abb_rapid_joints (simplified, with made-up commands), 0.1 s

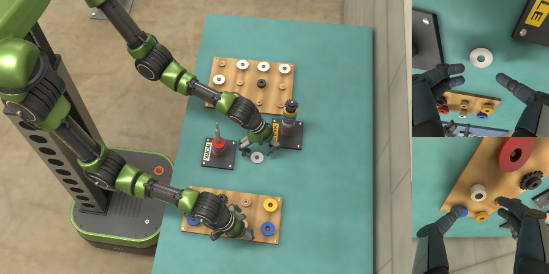R joints 14 11 86 1 -57 -138, 622 -290 63, 23 41 -88, -70 70 14, 62, tips 0 -40 146, 12 39 147, -12 39 147. L joints -22 25 63 -11 -50 -142, 641 -18 31, -2 -21 -98, 99 12 -5, 50, tips 0 34 131, 12 -33 132, -12 -33 132. Torso joints 719. Base. Camera 672 -815 1604, -13 47 -87, 99 16 -6
T_ROB_R: MoveAbsJ [14.1,10.7,86.2,1.5,-56.9,-138.0], v10, fine, tool0;
T_ROB_R: g_MoveTo 61.9;
T_ROB_R: Set_thumb [0.0,-40.1,145.6];
T_ROB_R: Set_index [11.5,39.0,146.7];
T_ROB_R: Set_middle [-11.5,39.0,146.6];
T_ROB_L: MoveAbsJ [-22.0,24.7,63.3,-11.3,-50.3,-142.3], v10, fine, tool0;
T_ROB_L: g_MoveTo 50.1;
T_ROB_L: Set_thumb [0.0,34.2,130.9];
T_ROB_L: Set_index [11.5,-32.9,132.1];
T_ROB_L: Set_middle [-11.5,-33.1,131.7];
Set_torso [718.8];
Set_base [0.0,0.0,0.0];

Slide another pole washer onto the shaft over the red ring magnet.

T_ROB_R: g_MoveTo 62.4;
T_ROB_R: Set_thumb [0.0,-40.0,145.7];
T_ROB_R: Set_index [11.5,39.3,146.7];
T_ROB_R: Set_middle [-11.5,39.4,146.5];
T_ROB_L: MoveAbsJ [-21.0,25.6,60.6,-4.0,-47.8,-155.4], v300, fine, tool0;
T_ROB_L: g_MoveTo 50.2;
T_ROB_L: Set_thumb [0.0,34.6,131.3];
T_ROB_L: Set_index [11.5,-33.2,132.0];
T_ROB_L: Set_middle [-11.5,-33.5,132.4];
Set_base [0.1,0.1,0.0];
